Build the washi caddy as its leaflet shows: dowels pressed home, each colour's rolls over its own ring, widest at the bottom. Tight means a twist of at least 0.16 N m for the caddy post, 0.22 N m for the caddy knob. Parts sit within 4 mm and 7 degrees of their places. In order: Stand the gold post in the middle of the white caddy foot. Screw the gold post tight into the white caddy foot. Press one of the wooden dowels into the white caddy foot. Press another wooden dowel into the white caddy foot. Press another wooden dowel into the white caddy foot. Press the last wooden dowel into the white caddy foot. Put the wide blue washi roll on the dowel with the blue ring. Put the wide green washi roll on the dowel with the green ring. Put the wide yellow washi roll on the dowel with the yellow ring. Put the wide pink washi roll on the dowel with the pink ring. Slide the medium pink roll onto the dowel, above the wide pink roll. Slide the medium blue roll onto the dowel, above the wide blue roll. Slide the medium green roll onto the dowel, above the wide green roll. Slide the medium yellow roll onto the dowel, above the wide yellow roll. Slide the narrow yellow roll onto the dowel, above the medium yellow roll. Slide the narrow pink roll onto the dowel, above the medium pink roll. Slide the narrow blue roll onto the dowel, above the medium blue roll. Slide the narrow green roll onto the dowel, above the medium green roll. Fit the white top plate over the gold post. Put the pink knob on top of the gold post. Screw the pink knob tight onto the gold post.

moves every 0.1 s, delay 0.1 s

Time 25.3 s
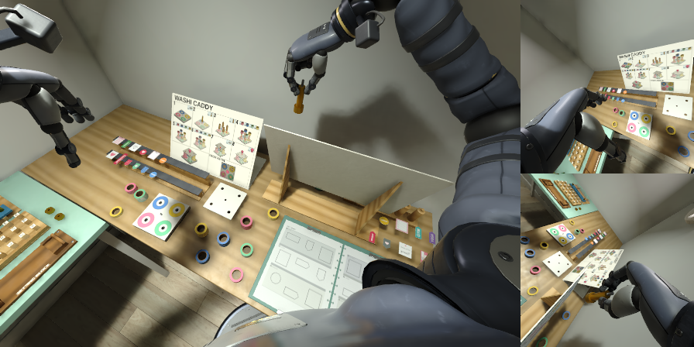C552 R527565363505599516404500529007t516534624i524556625m507557625r490542556l478541551e607558318 L426559315500600500534500406096t515512623i521394624m504394625r487393622l472396602e373538246 E480552

R500499499 B500500579
B500500578
B500500575
B500500570
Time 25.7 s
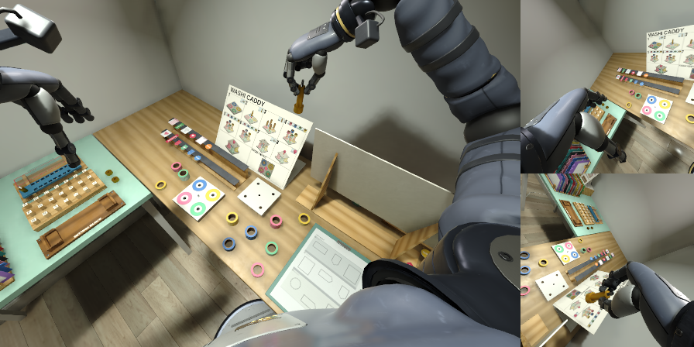C552 R527565363505599516404500529007t516534624i524556625m507557625r490542556l478541551e607558318 L426559315500600500534500406096t515512623i521394624m504394625r487393622l472396602e373538246 E480552

B500500564
B500500558
B500500551
R502499499 B500500543
